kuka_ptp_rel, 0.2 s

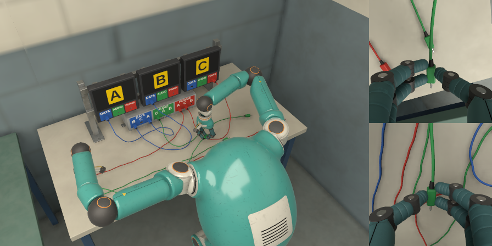R joints 124 50 -76 127 101 -92 79, 362 -53 900, 5 -10 -99, 91 42 1, 8, tips 0 -11 144, 12 14 146, -12 13 146. L joints 109 132 -85 115 101 -83 -17, 338 554 917, 5 10 -99, -91 41 0, 7, tips 0 13 145, 12 -11 146, -12 -11 146. Torso joints 371. Base. Camera -571 552 2087, 63 -33 -70, -48 -88 -2

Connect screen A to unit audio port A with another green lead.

R: GRIP(0.0)
L: GRIP(0.0)
SET_base({forward 9.8, left 9.9, turn_left 0.00})
